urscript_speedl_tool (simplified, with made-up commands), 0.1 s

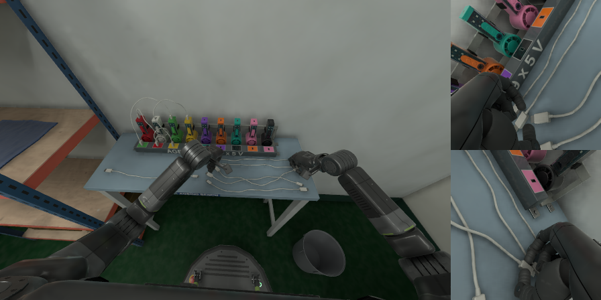R 320 581 378, 10 99 5, -40 -1 92, 0, tips 18 36 106, 19 58 107, 6 43 70, -10 40 62, -21 40 56. L -47 546 381, -9 99 5, -45 0 -89, 11, tips 18 -28 107, 18 -66 108, 6 -44 74, -10 -40 67, -21 -39 60. Base. Camera 579, 0 76 65, 100 0 0

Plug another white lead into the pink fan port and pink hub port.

right: speedl(in_tool([-0.022, -0.005, -0.067, 0.00, 0.00, 0.00]), a=5)
right: rq_move(255)
right: set_thumb([0.000, 0.000, 0.000])
right: set_index([0.000, 0.000, 0.000])
right: set_middle([0.000, 0.000, -0.018])
right: set_ring([0.000, 0.000, -0.013])
right: set_little([0.000, 0.000, 0.000])
left: speedl(in_tool([0.000, 0.000, 0.000, 0.00, 0.00, 0.00]), a=5)
left: rq_move(225)
left: set_thumb([0.000, 0.000, 0.000])
left: set_index([0.000, 0.000, 0.000])
left: set_middle([0.000, 0.000, 0.000])
left: set_ring([0.000, 0.000, 0.000])
left: set_little([0.000, 0.000, 0.000])
set_base([0.000, 0.000, 0.00])
